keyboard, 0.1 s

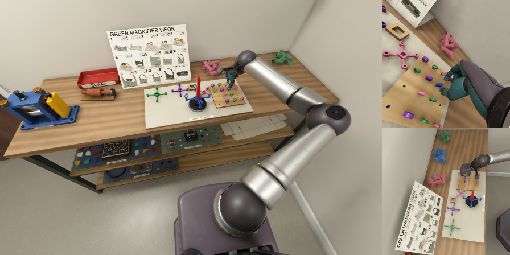R 212 566 694, 14 99 2, -20 0 98, 9, tips 15 30 124, 15 64 125, 7 44 74, -10 40 66, -21 39 60. Base. Camera 642, 0 82 57, 100 0 0

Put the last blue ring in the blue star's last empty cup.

-
